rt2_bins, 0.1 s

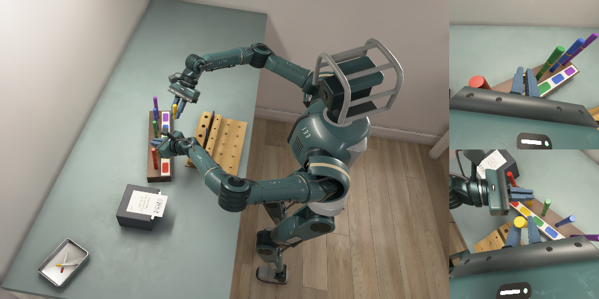R 610 12 208, 23 60 -76, 93 -36 0, 15. L 668 101 122, 81 -31 -50, -36 -93 0, 6. Base. Camera 295 893 1219, 7 -60 -80, -97 -21 7

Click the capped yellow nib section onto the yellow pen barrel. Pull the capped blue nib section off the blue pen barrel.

0 128 128 128 128 128 128 254 128 128 128 128 128 128 185 128 128 128
